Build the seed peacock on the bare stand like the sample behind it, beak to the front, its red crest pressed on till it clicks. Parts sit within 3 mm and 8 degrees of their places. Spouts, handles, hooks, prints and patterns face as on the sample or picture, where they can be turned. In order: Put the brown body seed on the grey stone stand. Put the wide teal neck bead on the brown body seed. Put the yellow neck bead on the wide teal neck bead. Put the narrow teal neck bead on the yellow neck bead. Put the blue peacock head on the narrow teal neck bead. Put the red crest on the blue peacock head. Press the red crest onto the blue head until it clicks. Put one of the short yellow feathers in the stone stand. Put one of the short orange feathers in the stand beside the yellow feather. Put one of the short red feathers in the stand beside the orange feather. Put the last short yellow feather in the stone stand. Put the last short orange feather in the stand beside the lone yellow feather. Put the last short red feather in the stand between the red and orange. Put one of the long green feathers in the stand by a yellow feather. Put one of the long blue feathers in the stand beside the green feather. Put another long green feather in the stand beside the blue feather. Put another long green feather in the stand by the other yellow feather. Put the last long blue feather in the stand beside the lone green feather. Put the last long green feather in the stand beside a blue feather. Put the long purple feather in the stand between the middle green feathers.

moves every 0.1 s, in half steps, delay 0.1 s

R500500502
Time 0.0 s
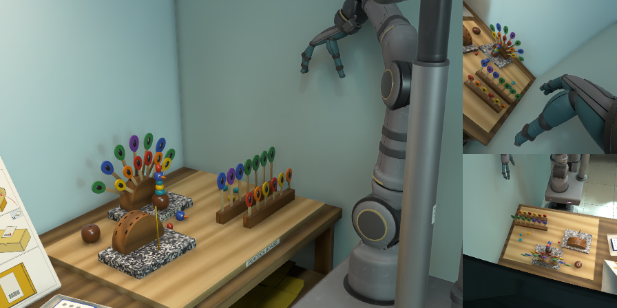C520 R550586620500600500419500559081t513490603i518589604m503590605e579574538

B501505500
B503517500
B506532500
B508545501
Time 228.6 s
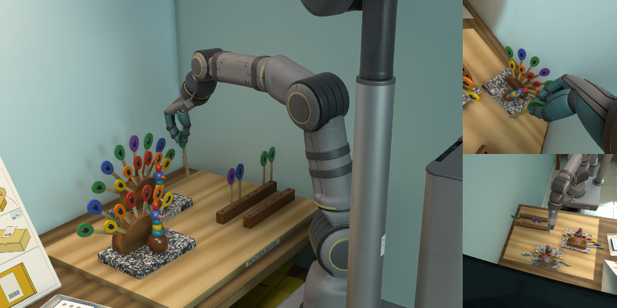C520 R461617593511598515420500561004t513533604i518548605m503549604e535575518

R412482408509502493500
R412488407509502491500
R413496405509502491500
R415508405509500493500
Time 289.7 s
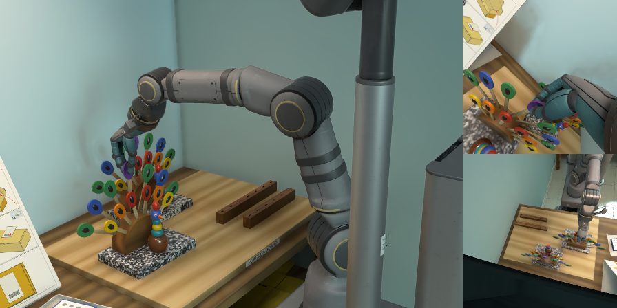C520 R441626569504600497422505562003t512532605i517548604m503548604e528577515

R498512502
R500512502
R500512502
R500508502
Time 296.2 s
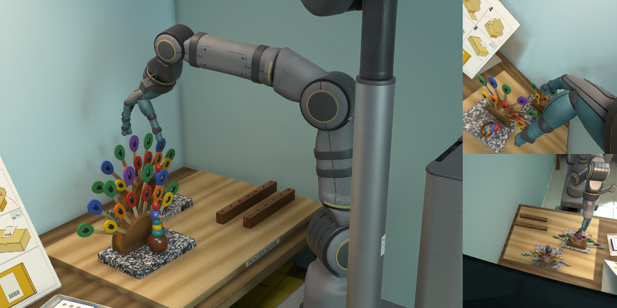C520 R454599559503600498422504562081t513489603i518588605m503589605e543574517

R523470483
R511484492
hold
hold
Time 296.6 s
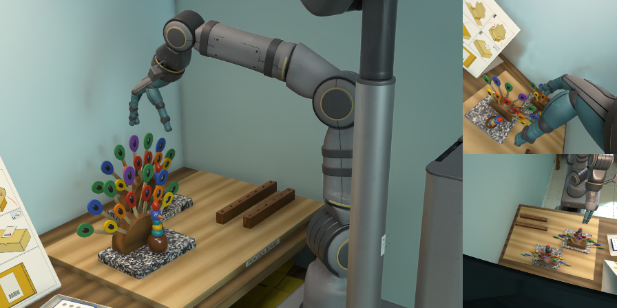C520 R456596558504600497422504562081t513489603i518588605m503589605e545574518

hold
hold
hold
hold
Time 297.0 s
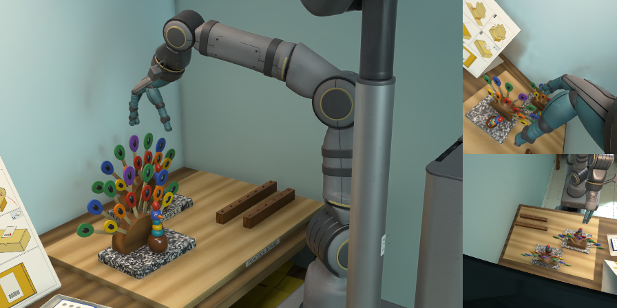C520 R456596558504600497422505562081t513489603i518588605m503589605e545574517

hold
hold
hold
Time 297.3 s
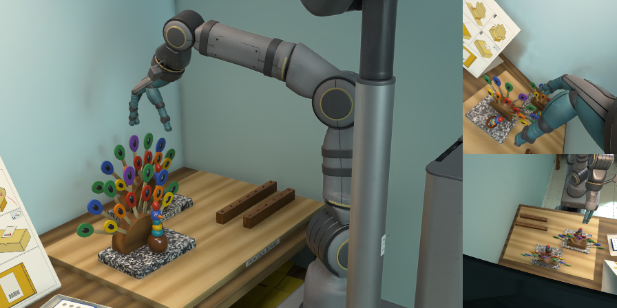C520 R456596558504600497422505562081t513489603i518588605m503589605e545574517

hold
hold
hold
hold
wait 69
done
